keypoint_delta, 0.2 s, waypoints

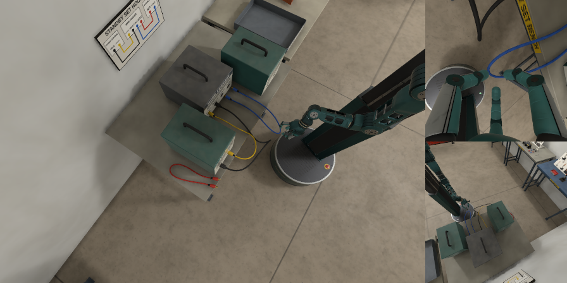R 415 1261 452, -36 90 23, 11 -20 97, 33, tips 0 -25 153, 22 13 153, -22 13 152. Base. Camera 2102, -3 96 29, 100 3 0

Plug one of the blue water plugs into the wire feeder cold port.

R483455500483493499480488507t500500500i500500500m500500500 B500500500
